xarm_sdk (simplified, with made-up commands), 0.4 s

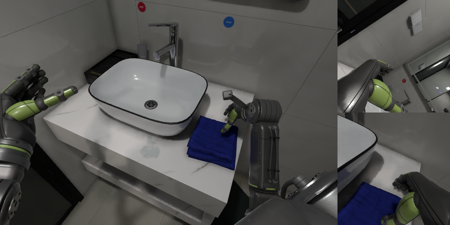R 396 -465 58, 26 23 -94, 62 -78 -2, 78, tips 15 0 124, 21 93 125, 4 94 125, -12 94 122, -27 94 108. L 470 10 372, 44 -88 17, -90 -44 -1, 96, tips 15 12 123, 21 -106 124, 4 -106 125, -13 -107 122, -28 -104 102. Camera 91 -41 592, 61 -35 -71, -49 -87 0
right.set_servo_cartesian([395.5, -465.1, 57.6, -178.8, -20.2, 38.1])
right.set_gripper_position(691)
right.move_thumb(15.0, 0.4, 124.0)
right.move_index(21.0, 93.2, 125.4)
right.move_middle(4.0, 93.6, 125.1)
right.move_ring(-12.5, 94.0, 121.8)
right.move_little(-27.4, 93.8, 107.5)
left.set_servo_cartesian([470.0, 10.0, 371.5, -3.7, -80.4, 120.1])
left.set_gripper_position(850)
left.move_thumb(15.0, 12.0, 123.1)
left.move_index(21.1, -105.6, 124.2)
left.move_middle(4.0, -106.2, 125.3)
left.move_ring(-12.6, -106.9, 121.5)
left.move_little(-28.2, -104.4, 102.2)

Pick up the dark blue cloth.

right.set_servo_cartesian([396.9, -464.8, 24.4, -178.8, -20.3, 38.1])
right.set_gripper_position(690)
right.move_thumb(15.1, 0.3, 124.0)
right.move_index(21.0, 93.3, 125.4)
right.move_middle(4.0, 93.7, 125.1)
right.move_ring(-12.6, 94.7, 121.6)
right.move_little(-27.6, 95.1, 107.3)
left.set_servo_cartesian([469.8, 9.7, 371.6, -3.7, -80.3, 120.1])
